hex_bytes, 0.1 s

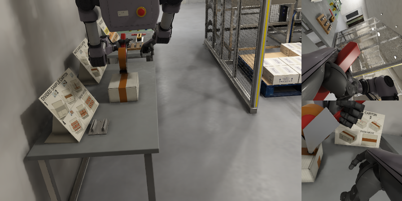R -76 637 1974, -13 93 -36, -91 3 41, 38, tips 15 10 124, 24 82 125, 5 44 74, -11 40 66, -27 37 60. L -179 501 1971, 98 -20 3, -1 -22 -97, 0, tips 15 -33 121, 20 -32 79, 5 -33 76, -10 -27 72, -25 -28 68. Base. Camera 814, -3 46 89, 100 7 0

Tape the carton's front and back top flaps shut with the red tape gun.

8008008008008008009A38008008008008008008008008008008008008008008007EB7937F480D80A7AAFFF800800800800800800800800800800800800800800800800800800
